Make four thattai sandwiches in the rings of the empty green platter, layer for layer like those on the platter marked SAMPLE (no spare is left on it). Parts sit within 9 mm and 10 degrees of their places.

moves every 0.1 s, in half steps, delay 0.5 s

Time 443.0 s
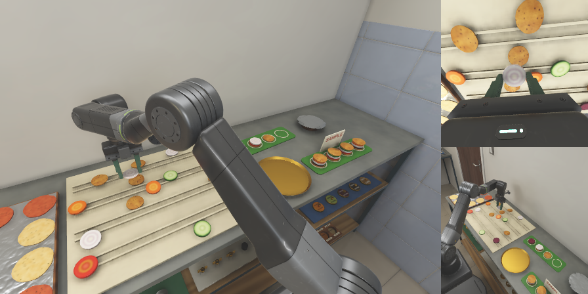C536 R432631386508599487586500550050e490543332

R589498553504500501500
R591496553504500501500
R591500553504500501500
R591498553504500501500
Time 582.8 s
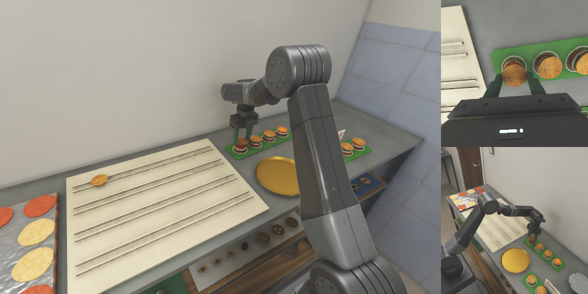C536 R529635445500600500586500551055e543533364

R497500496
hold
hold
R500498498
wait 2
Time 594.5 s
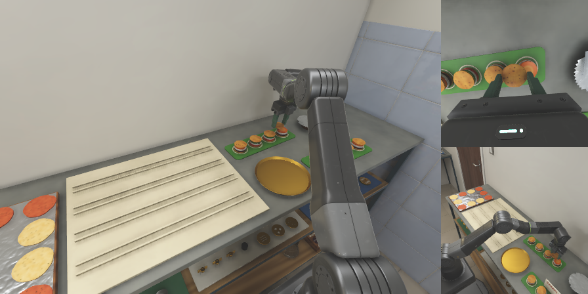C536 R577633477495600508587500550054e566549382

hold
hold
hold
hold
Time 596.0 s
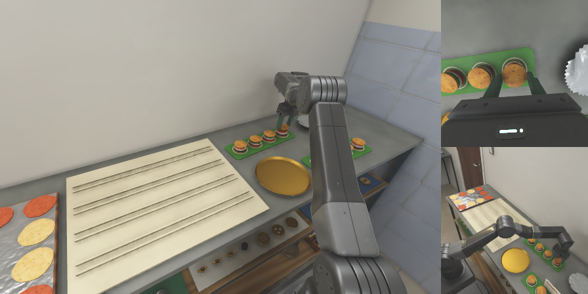C536 R582638480495600509587500550054e570555386

R500498498
hold
hold
hold
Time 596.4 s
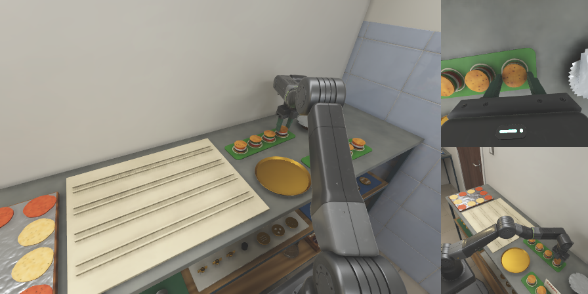C536 R582639480495600508587500550054e570556387

R499488496
R499476496
R501458496
R505442491500500500540
R511426478500500500540
R519418463500500500540
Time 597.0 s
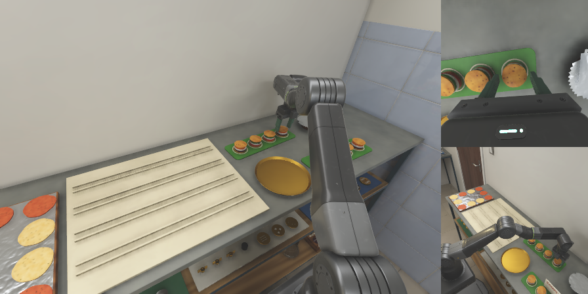C536 R582639480495600508587500550067e570556387

R527420449500500500540
R533432438500500500540
R533448438
R530462445
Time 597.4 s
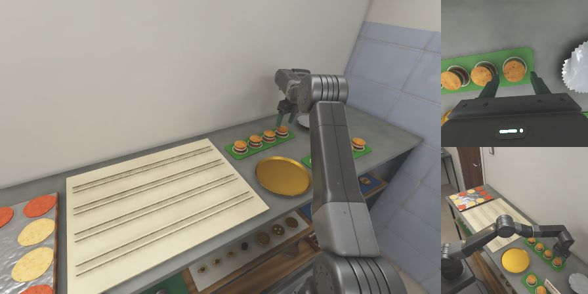C536 R583631480495599509587500550067e570553385

R520478460
R512486474
hold
hold
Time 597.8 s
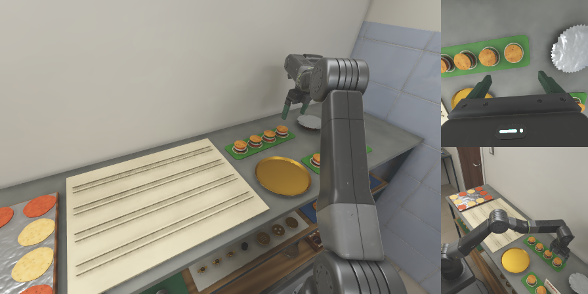C536 R588615470495599509587500550110e573539375

hold
R499498496
hold
hold
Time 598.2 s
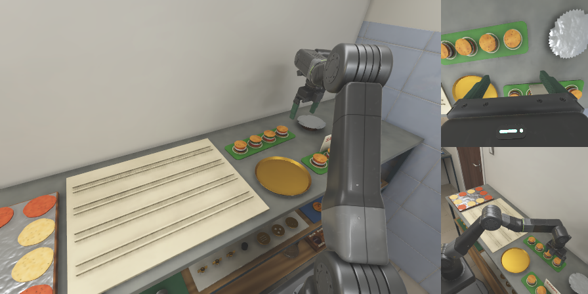C536 R593610461495599509587500550110e575532367

R500498498
hold
hold
hold
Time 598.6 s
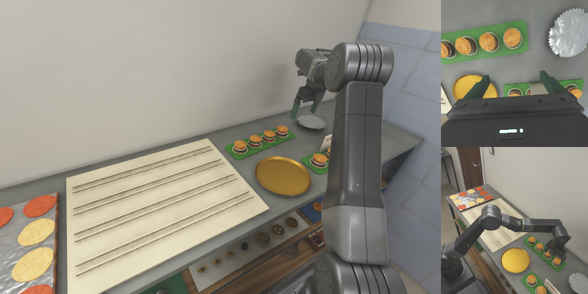C536 R594609461495599509587500550110e575531367

hold
hold
hold
hold
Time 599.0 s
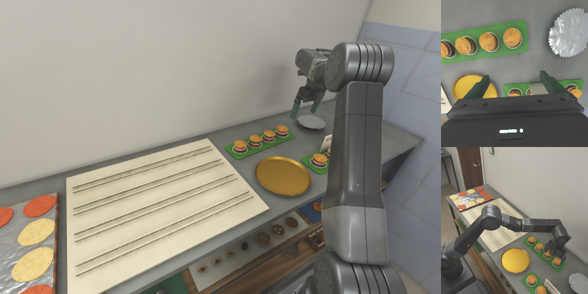C536 R594609461495599509587500550110e575532367

hold
hold
hold
hold
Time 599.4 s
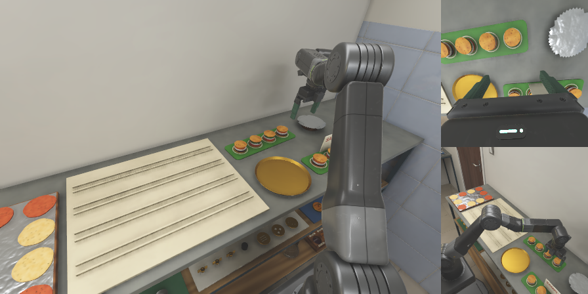C536 R594609461495599509587500550110e575532367

done
